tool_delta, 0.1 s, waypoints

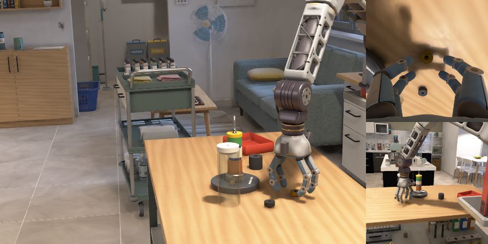R 275 542 1500, 0 100 0, 77 0 -64, 61, tips 19 -35 146, 18 42 146, -18 34 147, -18 -34 147. Camera 572, -1 23 97, 100 3 0

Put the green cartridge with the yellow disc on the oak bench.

R498490429500500515520t500486500i500508500m500516500r500485500
